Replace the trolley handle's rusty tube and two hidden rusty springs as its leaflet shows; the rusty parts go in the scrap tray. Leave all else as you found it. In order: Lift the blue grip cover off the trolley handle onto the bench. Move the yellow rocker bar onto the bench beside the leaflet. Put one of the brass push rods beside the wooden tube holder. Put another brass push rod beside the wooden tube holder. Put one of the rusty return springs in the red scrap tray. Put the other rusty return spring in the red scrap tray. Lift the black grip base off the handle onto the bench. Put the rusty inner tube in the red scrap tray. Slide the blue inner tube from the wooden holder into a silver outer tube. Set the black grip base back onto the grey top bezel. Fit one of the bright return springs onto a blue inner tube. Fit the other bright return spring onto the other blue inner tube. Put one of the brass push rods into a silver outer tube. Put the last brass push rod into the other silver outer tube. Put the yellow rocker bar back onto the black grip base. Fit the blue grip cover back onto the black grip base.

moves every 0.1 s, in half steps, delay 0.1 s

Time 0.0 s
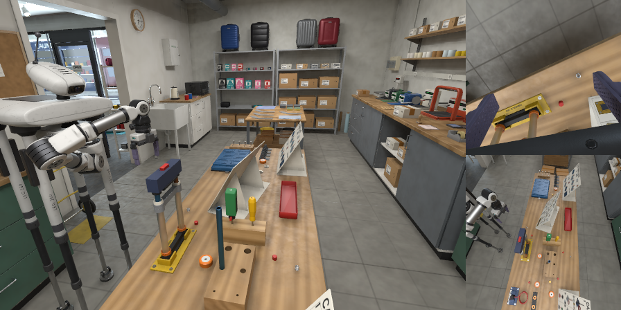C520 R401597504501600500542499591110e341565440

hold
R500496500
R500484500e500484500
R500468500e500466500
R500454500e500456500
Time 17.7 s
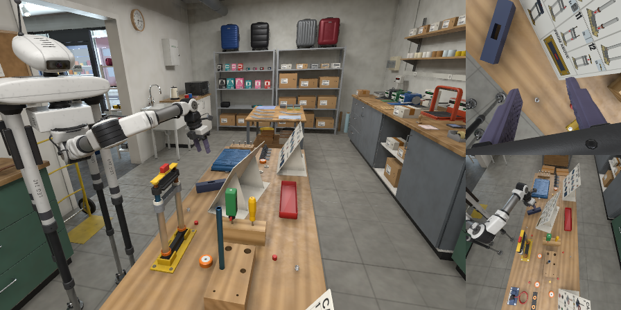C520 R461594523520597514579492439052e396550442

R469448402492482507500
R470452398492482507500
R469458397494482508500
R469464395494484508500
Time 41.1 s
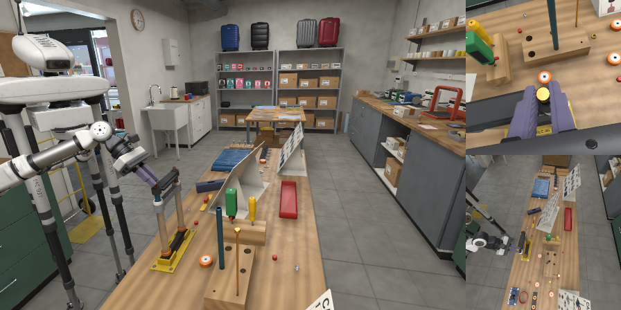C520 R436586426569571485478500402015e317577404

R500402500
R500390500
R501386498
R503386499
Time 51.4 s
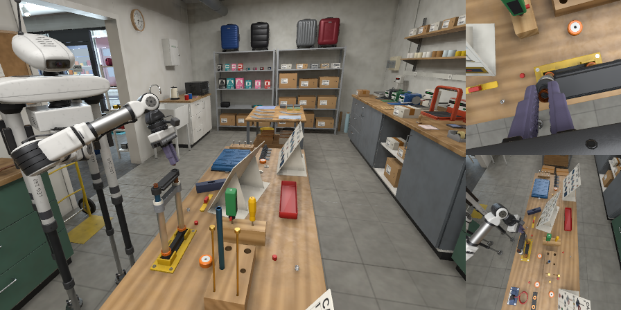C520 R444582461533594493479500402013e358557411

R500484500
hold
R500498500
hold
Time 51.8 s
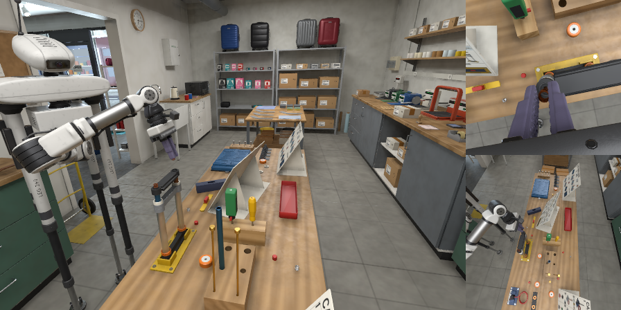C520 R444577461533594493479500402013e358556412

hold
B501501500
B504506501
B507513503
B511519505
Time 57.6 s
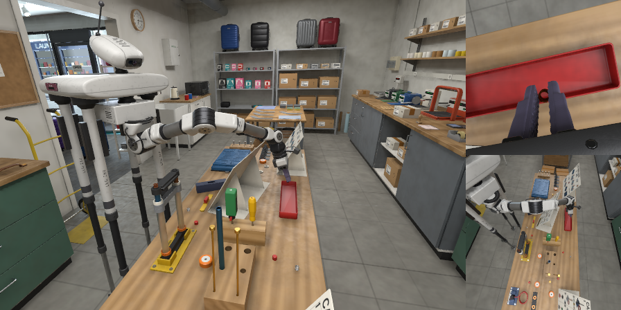C520 R566635523534594493479500402013e471550487

R501498498
hold
hold
hold
R498532499e509522495
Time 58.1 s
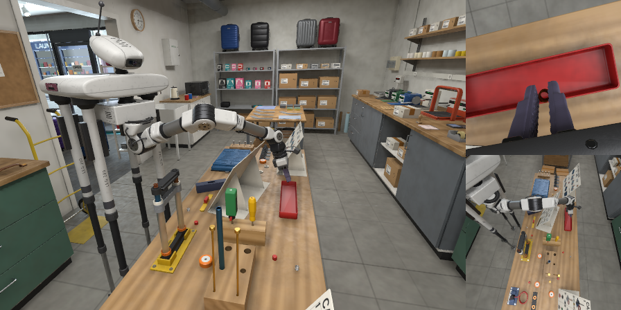C520 R566635523533594493479500402013e470547490

R498564499e514550484
R500574500e515566478
R500564500e511562481
R498546499e509542491
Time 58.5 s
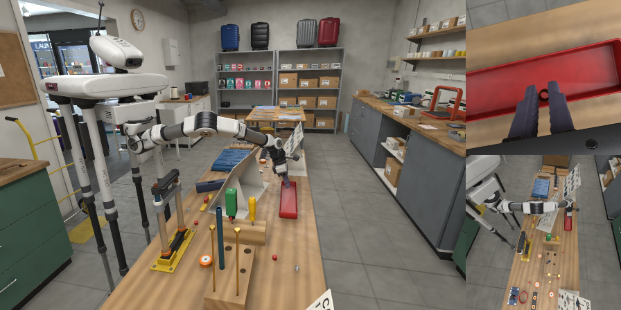C520 R566645523533594493479500402013e472556487

R499528502e503524495
R500512500
hold
R500500500
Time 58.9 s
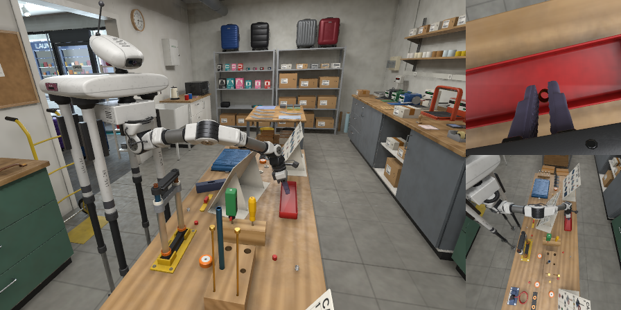C520 R566652523534594493479500402013e473563485

hold
R497504501
R490524498497502501500
R485544495
R488552497
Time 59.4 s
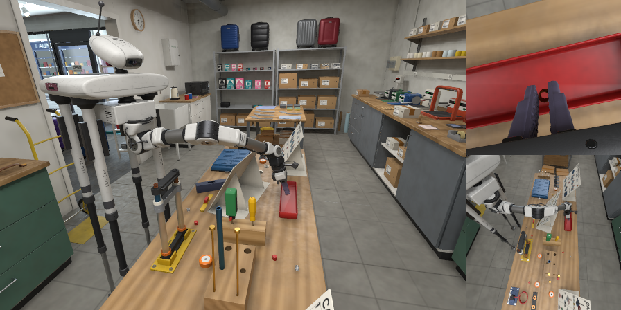C520 R565654523533594492478500402013e474563485

R495548497
R498536499
R500524500
R500512500
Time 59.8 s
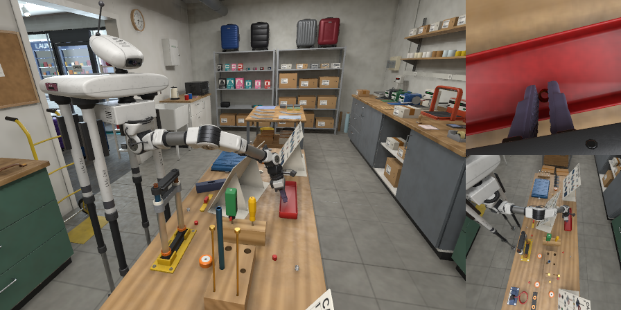C520 R563664522533594492478499402013e474568486

hold
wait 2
R500500500500500500517
hold
hold
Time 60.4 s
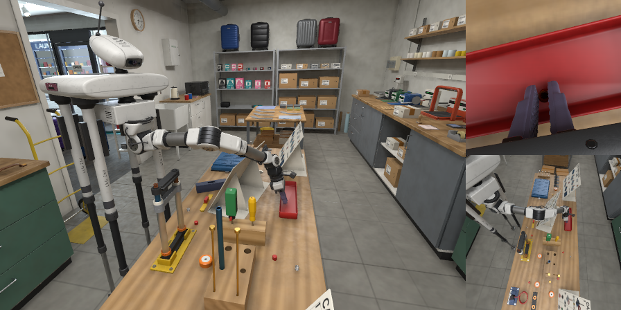C520 R563666522533594492478499402013e475569486

hold
hold
hold
R500496500
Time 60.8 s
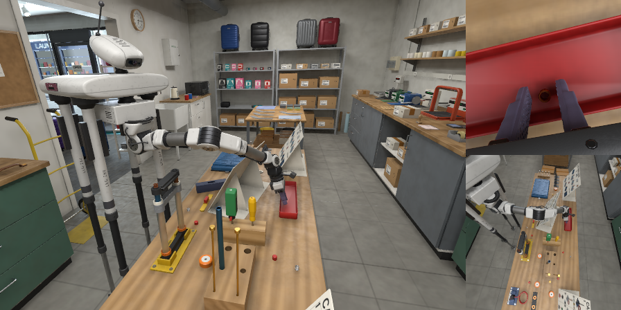C520 R563666522533594492478499402030e475569486

R500476500
R499450497
R485426489
R469414477e467444453
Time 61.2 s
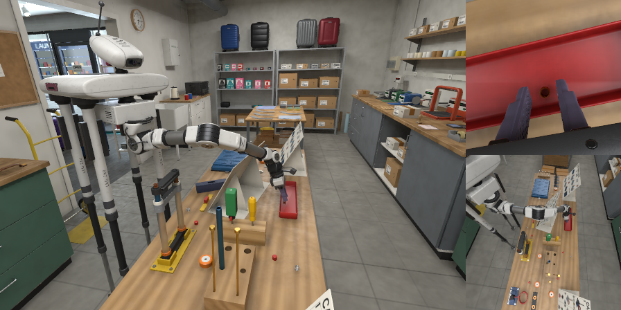C520 R563658522533594492478499402030e474566485

R453416463e454446437
R442426453502500501500e446456426
R435432450e438466420
R431436448e432482418
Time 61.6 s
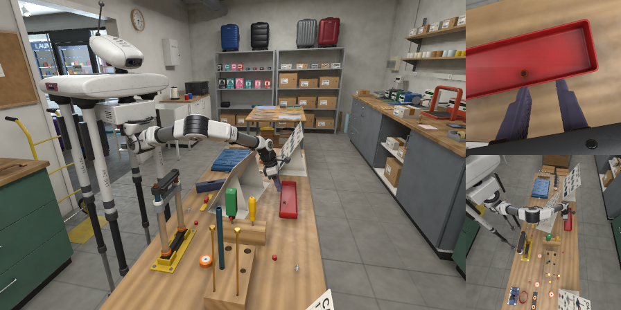C520 R552641514534594492478500402030e465554472

R430440447e429500416
R429444445e425508419
R427446444e421502428
R426446446e420502436
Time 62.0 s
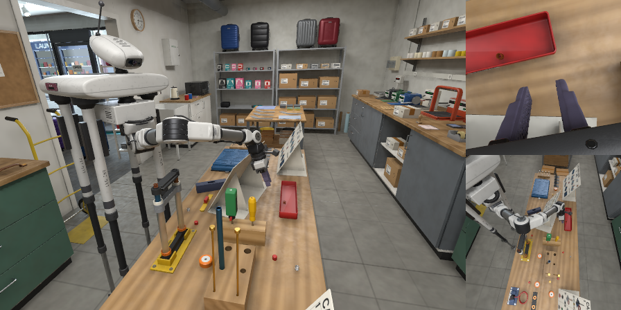C520 R537628502534594492479500402030e449552455

R424448445e417504441
R423450442e411492450
R424452440e407482459
R423452442502502501500e406498460
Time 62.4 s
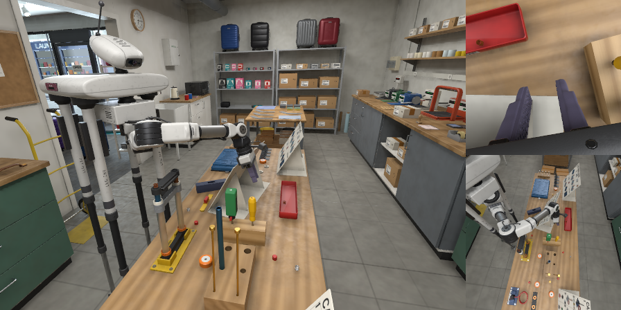C520 R520617490534594492479499402030e430551442

R421454443e404518460
R421456441e402514468
R422456439
R420456440
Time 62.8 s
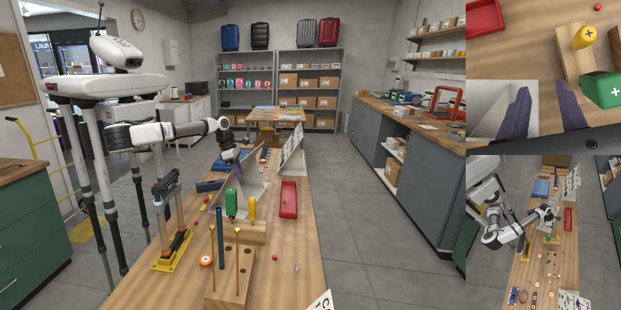C520 R503607478534594492478500402030e409552435

R420458440
R420460440
R419462438
R419462438502500501500
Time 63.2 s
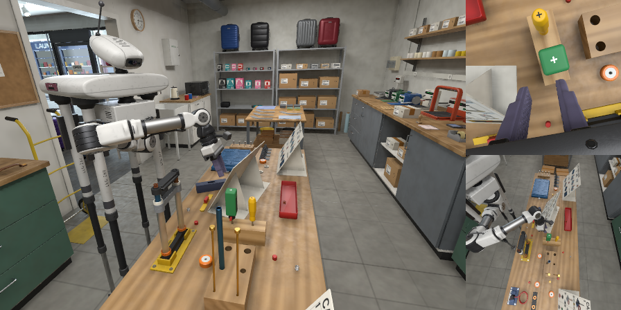C520 R486597465534594492478499402030e386551433

R418464440
R418466440e408522517
R419466438e414526519
R417468437e416514529
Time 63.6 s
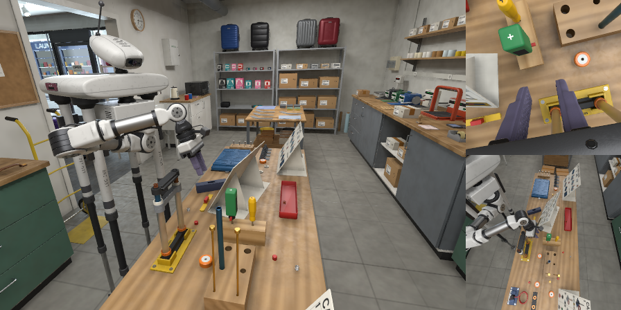C520 R468590452534594492478500402030e365555436

R417472437e417506536
R416474439e424516535
R414478438
R417486437
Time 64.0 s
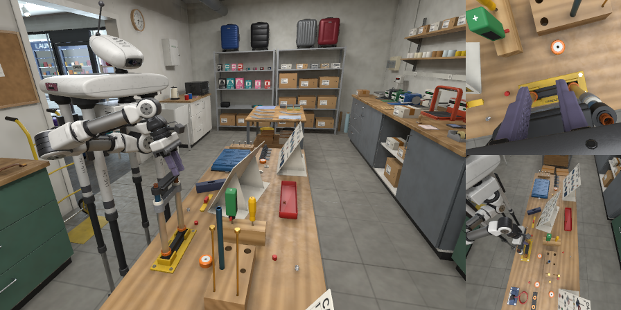C520 R450584439534594492478500402030e347559443

R426504446
R441520457
R467530476
R490530493
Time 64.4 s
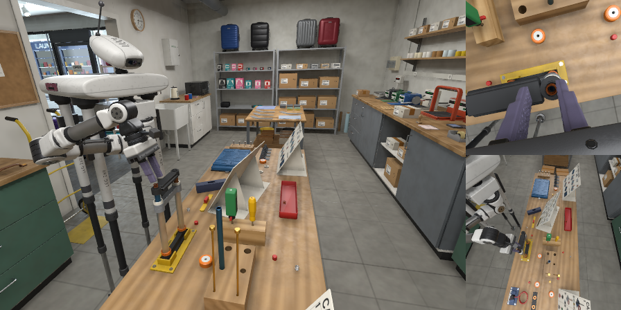C520 R436585428534594492478500402030e335566449

R500518500
hold
R500500500
hold
R503500499502500501470
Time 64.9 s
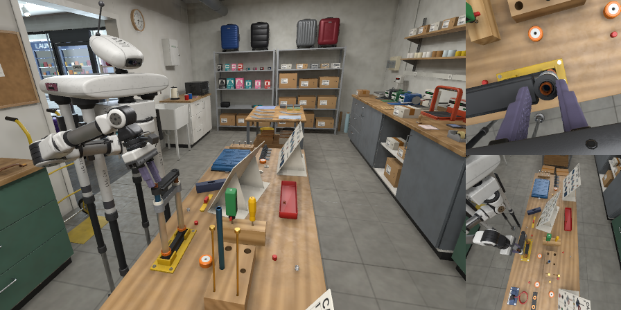C520 R435588427534594492478499402030e334568450

R507502494
R511504490
R509502491
hold
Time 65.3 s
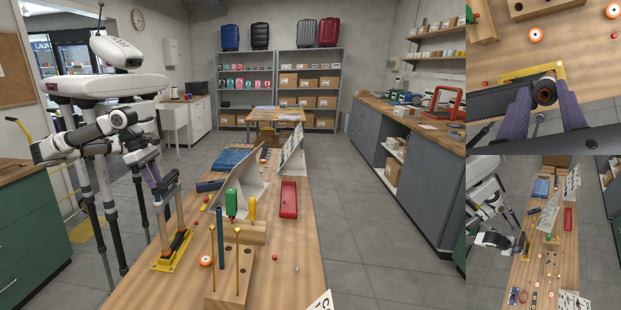C520 R437589426533594493478500402023e335568449

hold
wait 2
R502498501
R507480508
R518466519
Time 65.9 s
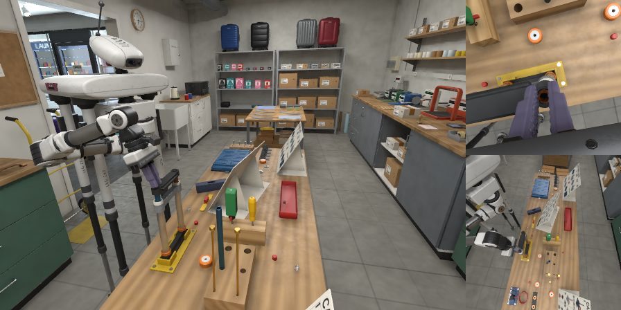C520 R437589426533594493478500402013e335568449

R542472542
R568488563
R579500572
R580508575
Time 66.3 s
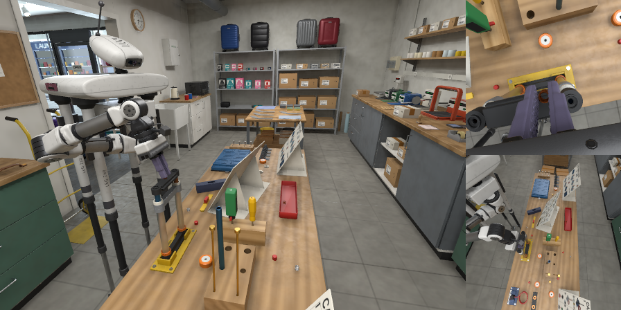C520 R446583434533594492478500402013e342561445

R578514574
R579518572
R580520570
R580522570
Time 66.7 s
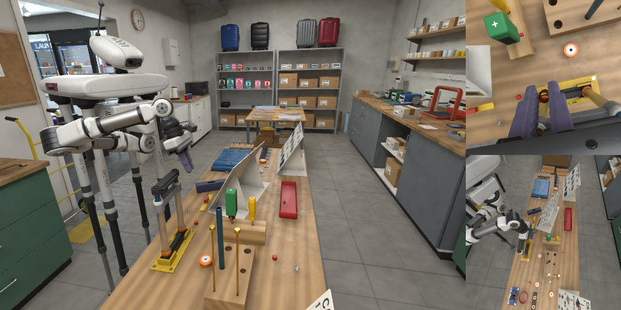C520 R463586450533594493478500402013e357554439

R580522570498498499500
R581524569e599478487
R581526567e610508481
R581528567e615516485
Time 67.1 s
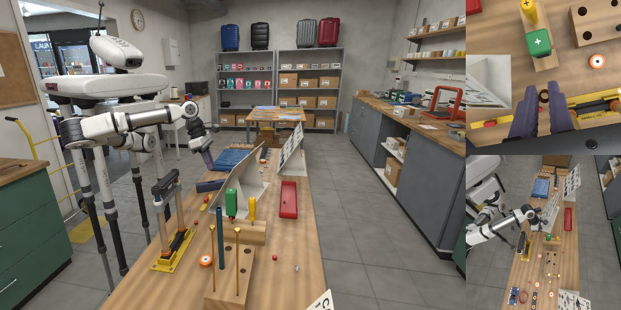C520 R480591465533594492479500402013e378547436

R581530567
R580530564
R581532562
R582534560e612530515
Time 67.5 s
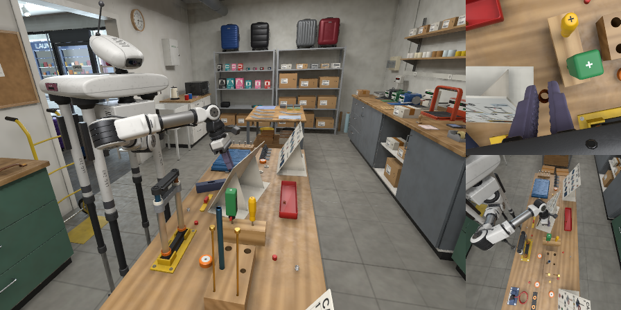C520 R498598480533594493479500402013e402548435

R582536560e611540518
R583538559e604530529
R584538557499500497500
R582542556
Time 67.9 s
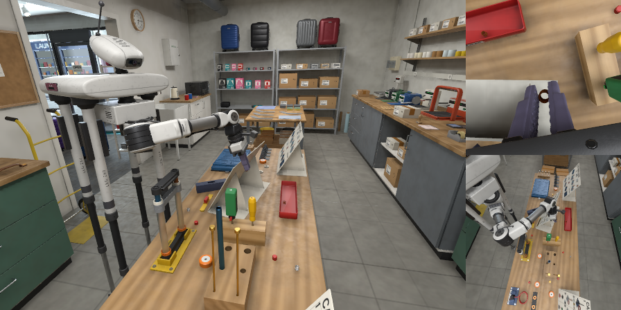C520 R516605493533594493479500402013e426553440

R582546551
R584548548
R583552543
R583556539
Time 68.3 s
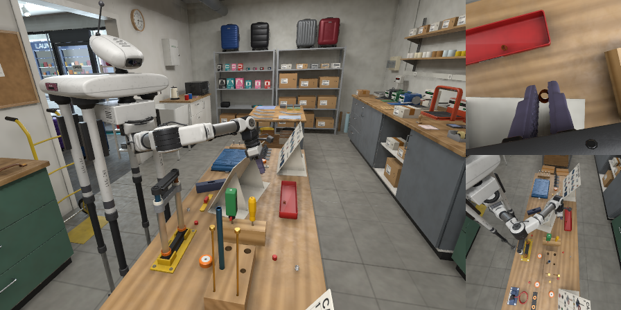C520 R534615504533594493479500402013e445558450

R580562531498500499500
R577570525
R568580514
R559586506
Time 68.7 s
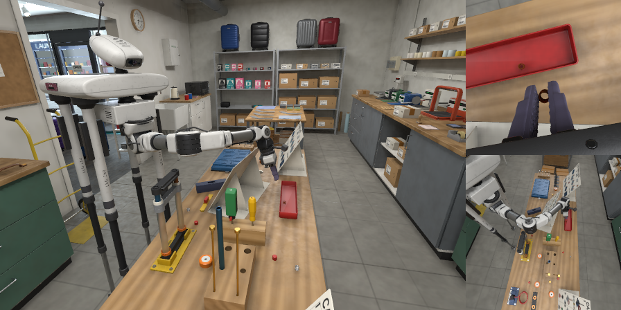C520 R551628512533594493478500402013e460567462

R541586497
R524580491499498497500
R511562490
R505540494
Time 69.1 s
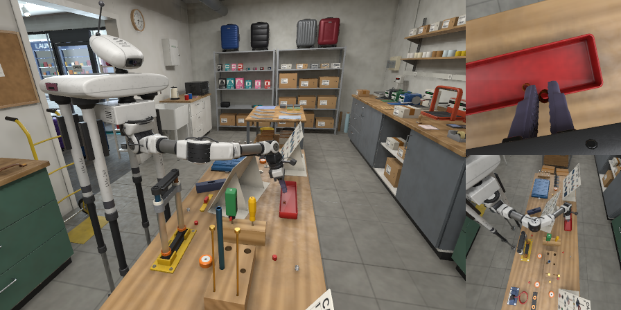C520 R560646513533594492479500402013e466577468

R501520498
hold
hold
hold
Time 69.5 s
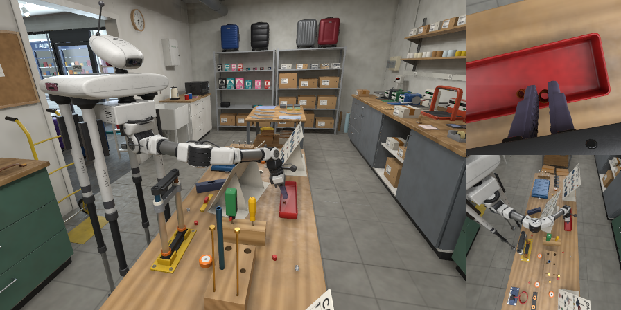C520 R561652512534594493479500402013e466580469

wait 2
Re504474506
Re505440513
Re508430521
R499498497e508434526
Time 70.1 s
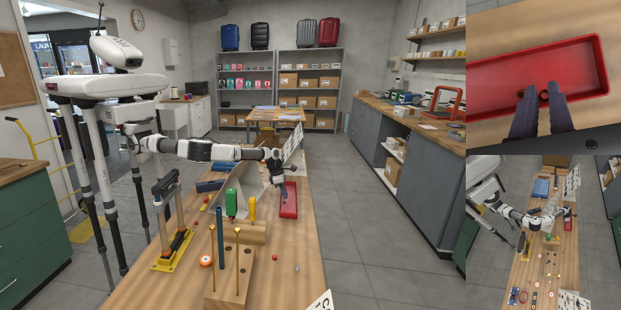C520 R561652512534594493479500402013e467574470

Re506438529
Re506442534
R501498498e508446539
Re506450540
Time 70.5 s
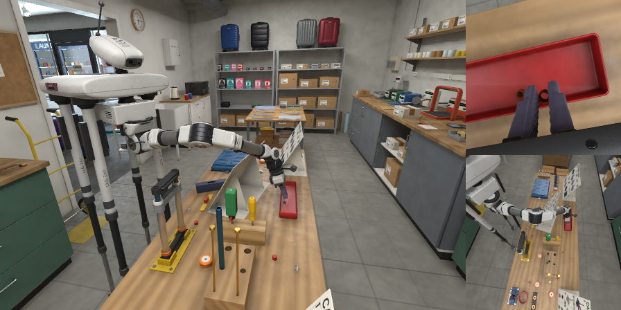C520 R561652512534594493479500402013e469561476

R501498498e504468529
Re501488512
hold
hold
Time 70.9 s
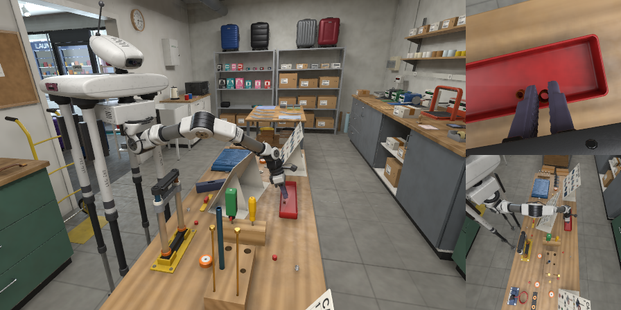C520 R561652512534594493479500402013e470554482

hold
R498526499e505528489
R499550497e506554478
R501558498502502501500e505560480
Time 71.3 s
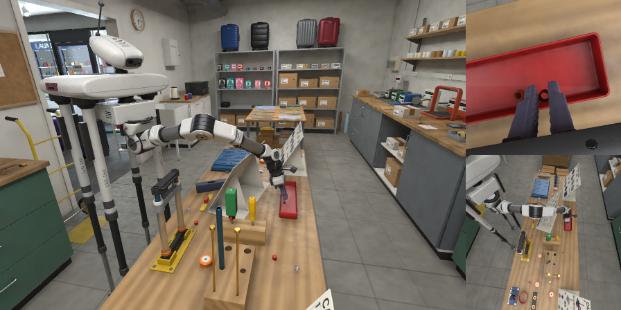C520 R561655512533594493479500402013e470556481

R500548500e504544491
R500534500
R500520500
R500510500
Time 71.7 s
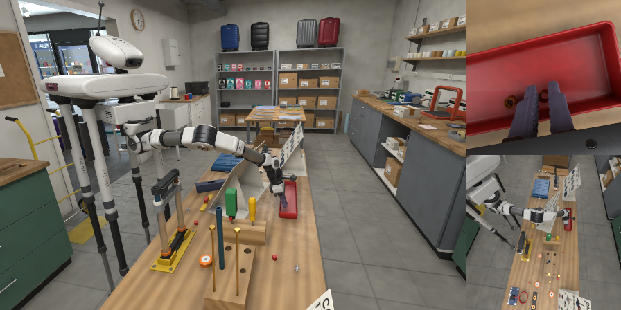C520 R561665512533594493478500402013e471566479

hold
R500500500
hold
R500500500500500500517
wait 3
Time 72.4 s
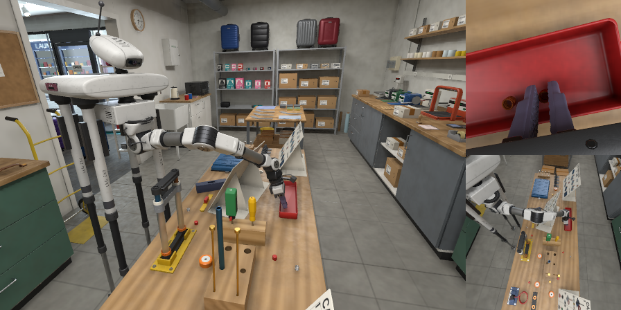C520 R561665512533594493478500402013e471567479

hold
hold
R500496500
R500476500
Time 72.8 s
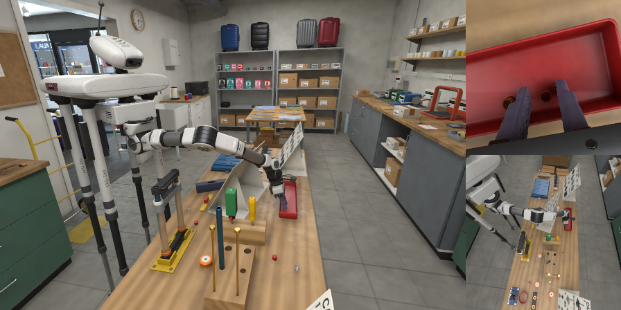C520 R561665512533594493478500402030e471567479

R497450496500498500500
R485428489499488502500e477462469
R471416478497478505500e462462449
R454416465497472507500e451456440
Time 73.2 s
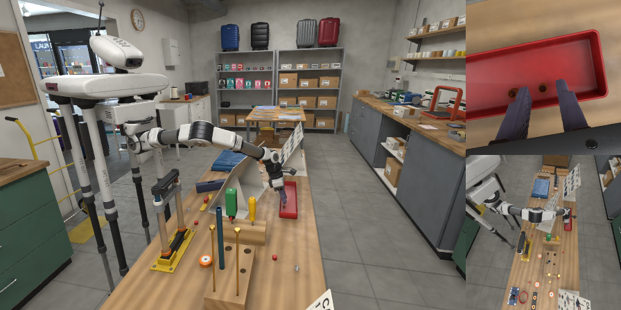C520 R559653510533594494484499401030e469561476

R443420460496466509500e443454438
R436426457496464509500e435472430
R433432455496464509500e433482431
R431436454496464509500e430494432
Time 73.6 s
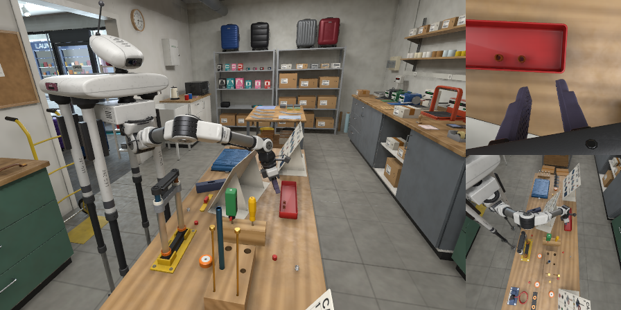C520 R546636501529596498509495401030e456553462

R428436455496464509500e428494438
R424440456498464510500e427506439
R422442455498464510500e425498447
R420446454496466509500e425492456
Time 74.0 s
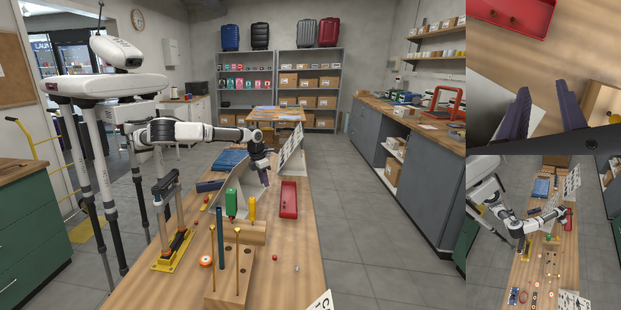C520 R531623492524597502535493407030e441551449

R420446454496466509500e425508456
R418448453496466509500e426510461
R416450452498466510500
R414452453496466509500
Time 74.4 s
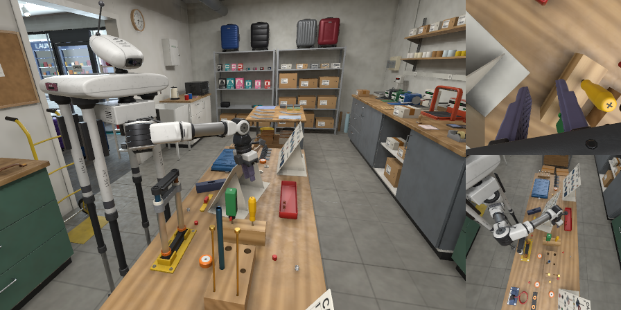C520 R513611481518598503558492419030e424551439

R414454453496466509500
R412456452498468510500
R412458452498470508500
R412458452497470507500
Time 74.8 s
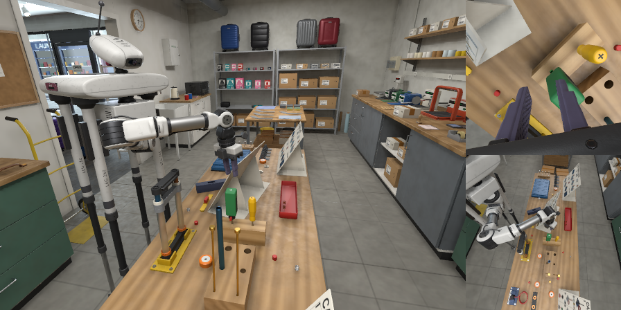C520 R494601471511599504576494436030e406548435

R409460453497470507500
R409464453498472508500
R408468451498474508500
R407468452497476507500
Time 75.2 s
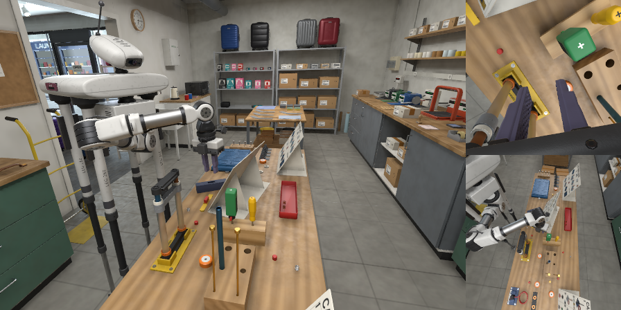C520 R475593461506600503588496454030e388548434

R406470452497476505500e412500514
R405474453499478506500e410504518
R405478453499480506500
R412486457498484504500
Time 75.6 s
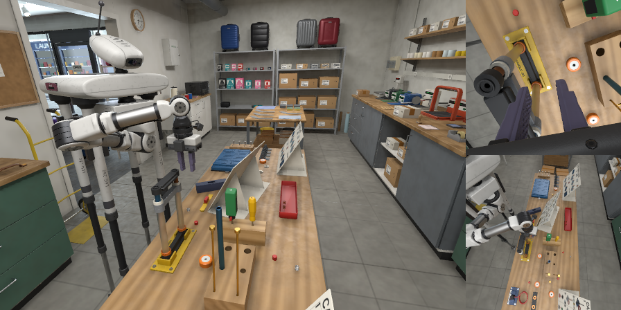C520 R455587451503600501595498469030e368549437

R423492462498486504500e428504526
R445502472498490504500e446484530
R466508484e466488522
R486508493501498503500e485498508
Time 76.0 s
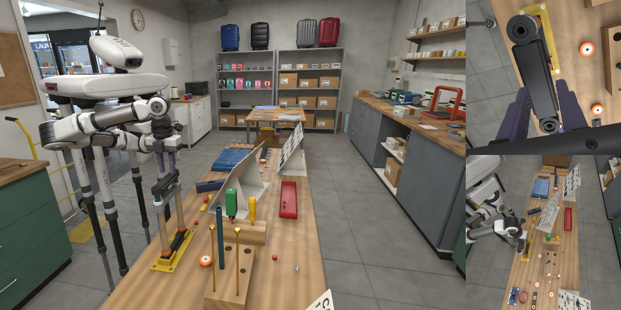C520 R440586444501600500598499478030e353550442

hold
R501500498500500500500
hold
hold
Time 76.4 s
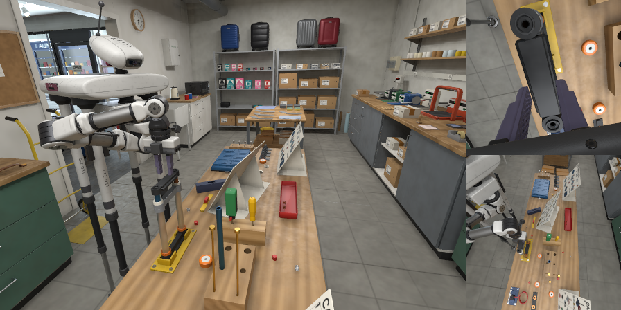C520 R439586443500600500598500479030e351550443

hold
R500500500500500500530
hold
hold
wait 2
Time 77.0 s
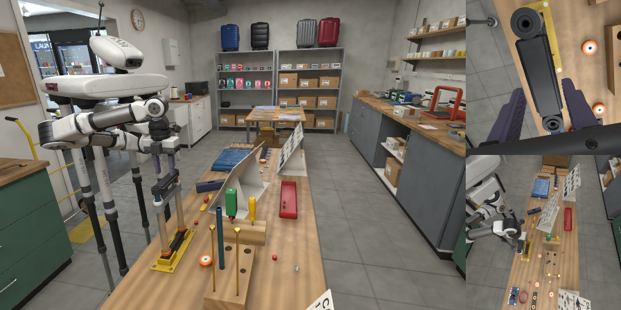C520 R439586443500600500598500479050e351550443

hold
R499514502
R499538506
R499546506
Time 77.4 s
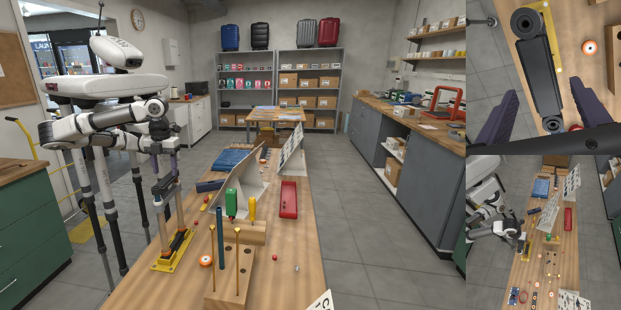C520 R439588443500600500598500479060e351550443

R498536504
R500520500
R500508500500498500500
hold
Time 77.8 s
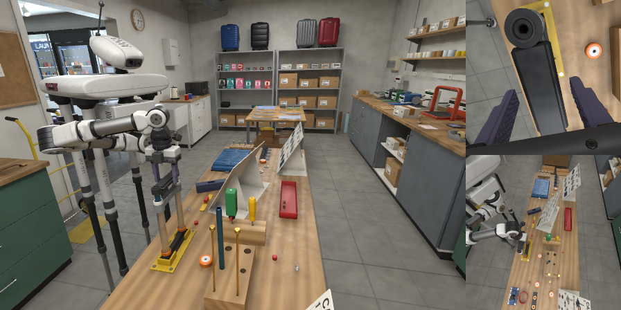C520 R439595444500600500598500478060e350554443

hold
R500500500500500500460
R500500500500500500460
R500500500500500500460
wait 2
